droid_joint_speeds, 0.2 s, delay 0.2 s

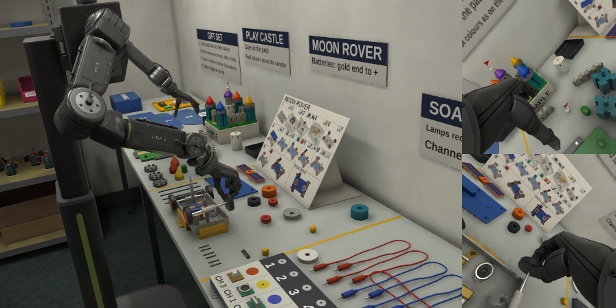R joints -46 50 7 112 26 -29 27, 299 -394 903, 0 0 -100, 100 -1 0, 10, tips 13 28 104, 20 50 106, 5 51 105, -8 36 47, -18 35 43. L joints 78 79 -126 111 13 -24 77, 410 357 962, 0 0 -100, -98 18 0, 81, tips 13 10 103, 18 -89 104, 3 -90 105, -11 -90 102, -24 -88 86. Torso joints 920. Base. Camera -78 -1470 1451, 33 88 -35, 92 -38 -9

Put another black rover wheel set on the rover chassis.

[0.19, -0.08, -0.14, -0.10, -0.04, -0.17, 0.03, 1.00, 0.000, 0.000, 0.000, 0.000, 0.000, 0.000, 0.000, 0.000, 0.000, 0.000, 0.000, 0.000, 0.000, 0.000, 0.000, 0.00, 0.00, 0.00, 0.00, 0.00, 0.00, 0.00, 0.00, 0.000, 0.000, 0.000, 0.000, 0.000, 0.000, 0.000, 0.000, 0.000, 0.000, 0.000, 0.000, 0.000, 0.000, 0.000, 0.000, 0.000, 0.000, 0.00]
